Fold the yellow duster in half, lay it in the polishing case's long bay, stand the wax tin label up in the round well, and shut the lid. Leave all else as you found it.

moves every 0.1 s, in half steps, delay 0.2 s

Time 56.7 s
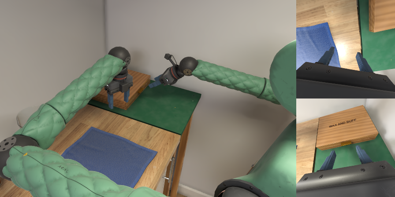C535 R518678535429564530539500592064e679658486 L481672477500600500574500567069e428638364

hold
hold
hold
hold
hold
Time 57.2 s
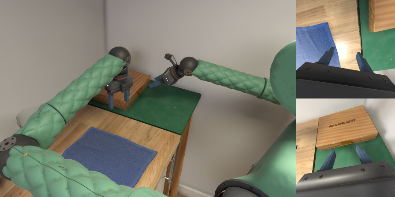C535 R518678535429564530539500592064e679658486 L481672477500600500574500567069e428638364

hold
hold
hold
hold
hold
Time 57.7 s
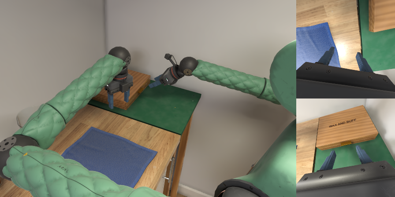C535 R518678535429564530539500592064e679658486 L481672477500600500574500567069e428638364

done
